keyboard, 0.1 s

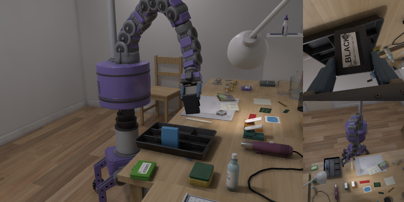R 176 337 1170, -14 72 -68, 90 -19 -38, 68. Base. Camera 498, -1 29 96, 100 3 0

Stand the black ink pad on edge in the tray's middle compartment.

> a12 f4 s14 q1 j2 x8
